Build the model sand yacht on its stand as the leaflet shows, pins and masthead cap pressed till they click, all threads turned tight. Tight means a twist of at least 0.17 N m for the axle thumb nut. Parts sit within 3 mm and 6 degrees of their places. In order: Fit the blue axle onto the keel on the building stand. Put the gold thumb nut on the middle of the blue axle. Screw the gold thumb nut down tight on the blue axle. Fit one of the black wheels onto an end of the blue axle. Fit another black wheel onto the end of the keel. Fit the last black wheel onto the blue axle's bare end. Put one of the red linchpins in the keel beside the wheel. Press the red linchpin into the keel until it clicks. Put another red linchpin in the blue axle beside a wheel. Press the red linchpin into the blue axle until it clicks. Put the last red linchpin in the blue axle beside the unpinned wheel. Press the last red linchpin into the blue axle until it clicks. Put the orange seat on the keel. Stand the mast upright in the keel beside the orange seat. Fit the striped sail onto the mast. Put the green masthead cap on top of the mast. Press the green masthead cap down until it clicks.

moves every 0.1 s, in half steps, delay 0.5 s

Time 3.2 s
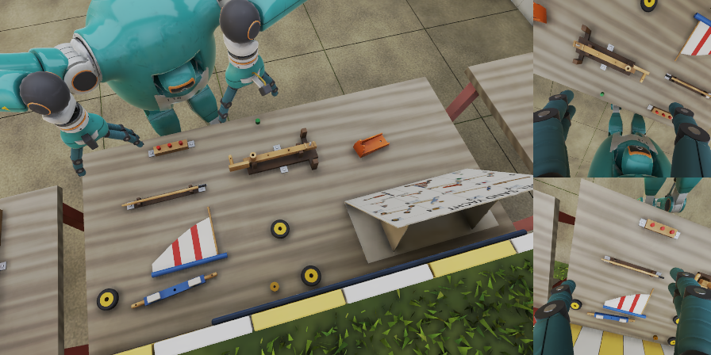C567 R401667338500600499581500558126t500425646i512574647m488574647e327614349 L485657371500600500419500441126t500575645i512426647m488426647e527613431

hold
Re501492506
Re501480517
Re503472525
Re507468530
Re508464536
Re510462540
R497500501t500505500i500495500m500495500e507470533 L504502500498500499500
R488496497t500512500i500488500m500488500e490502508 L526510500493500496500
R474492488t500511500i500489500m500489500e470534483 L549522498488500492500
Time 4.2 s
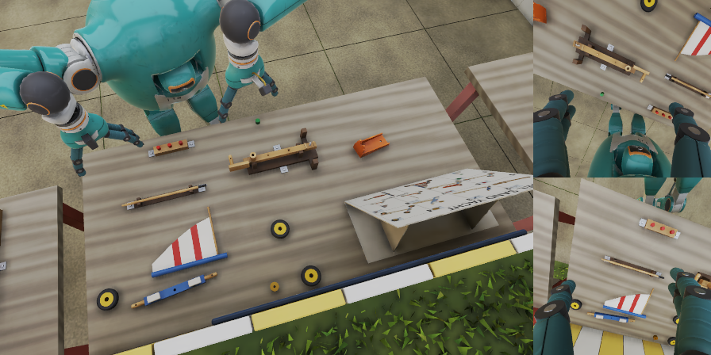C567 R401667338500600499581500559126t500425646i512574647m488574647e327609354 L485657371500600500419500441126t500575645i512426647m488426647e527613431

R458486480t500510499i500490499m500490499 L569532497484500487500
R446482477t500507499i500490499m500490499e450556485 L580536497481500485500
R437482476t500506500i500489500m500489500e455536511 L581538500481500485500
R431480474t500506500i500488500m500488500e460512536 L577536499483500486500
R424476470t500506500i500487500m500487500e462504547 L578536498483500486500
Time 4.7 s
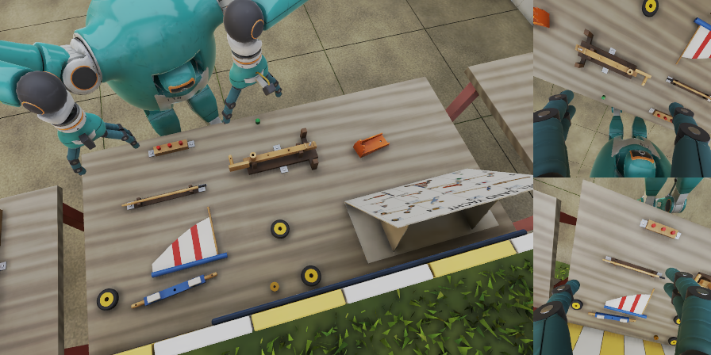C567 R398666337501600499581500559110t500435646i512563647m488563647e326606358 L490660371503600496419500441126t500575645i512426647m488426647e530614434

R415472466502500501500t500507500i500488500m500488500 L585538498479500484500
R407472464t500508500i500495500m500495500 L584540499479500484500
R405472463t500509500i500496500m500496500 L574534500482500488500
R405472460t500509500 L553524499487500491500
R406470461t500499500 L524510499
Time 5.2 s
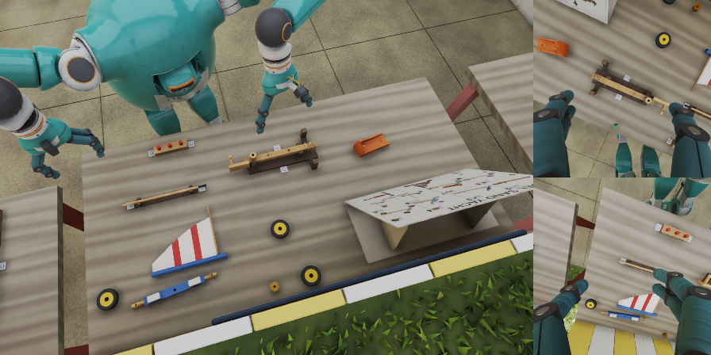C567 R381661330501600499581500558083t500446646i512546647m488546647e314615363 L511669370516596479419500441126t500575645i512426647m488426647e538620447

R413478454t500509499i500490499m500490499
R430492443t500502500i500499500m500499500
R471516441t500513499i500492499m500492499
R529542447t500501500i500504500m500504500e518506450
R568558453e524510437
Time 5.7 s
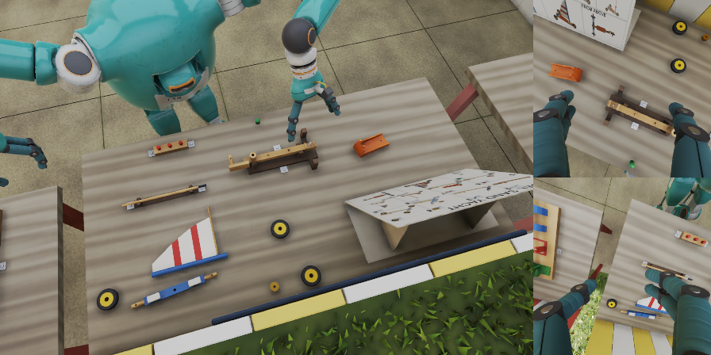C567 R355653320501600500581499558066t500456646i512539647m488539647e308615375 L528677369524591466419499441126t500575645i512426647m488426647e543627458

R578560460i500505501m500505501
R580560461
R579560463
R577560462
R578560460
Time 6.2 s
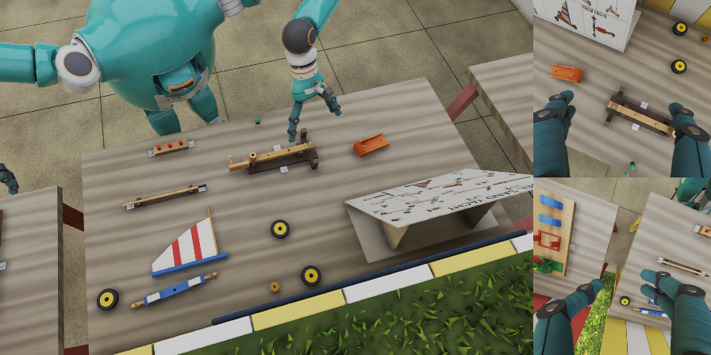C567 R353659306500600500581500558056t500463645i512536646m488536646e311617365 L528677369525591466419500441126t500575645i512426647m488426647e543627457

R573554464
R563546469499498502500
R545532479e533542460
R521514490498500499500e513510487
Re500498500
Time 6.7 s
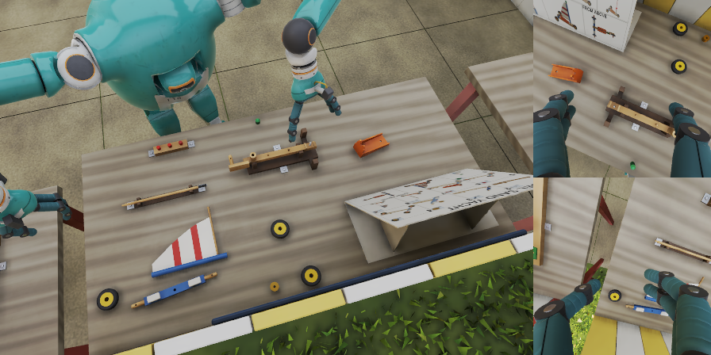C567 R374676296500600500581500558060t500461645i512538647m488538647e318632343 L528677369525591466419500441126t500575645i512426647m488426647e543627457

hold
hold
R511490479486496496500t500505501i500492500m500492500
R524476459472494492500i500490500m500490500
R533466441461492487500t500505500i500495500m500495500
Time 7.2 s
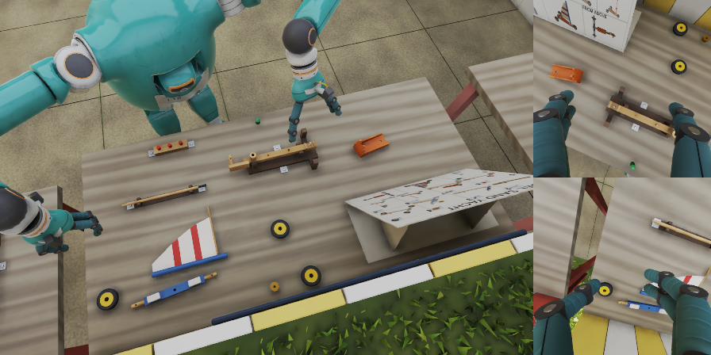C567 R384683291500600500581500558060t500461645i512538647m488538647e325642333 L528677369525591466419500441126t500575645i512426647m488426647e543627457

R538460430452490486500t500506500i500495500m500495500
R540450423445486489500t500503499i500497499m500497499
R540444423443482492500t500509498i500492498m500492498
R540436426441480495500t500504499i500497499m500497499
R542430432440478497500t500508498i500495499m500495499
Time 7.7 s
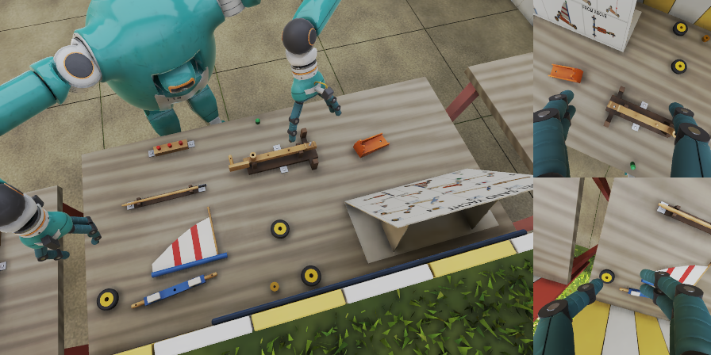C567 R388678282506598482579506561048t500466646i512531647m488531647e326642333 L528677369525591466419500441126t500575645i512426647m488426647e543626457

R542426442440476501500t500498501i500503501m500503501
R542420449437474505500
R546416458437472509500
R548414467437472512500
R555414478437468517500t500499500
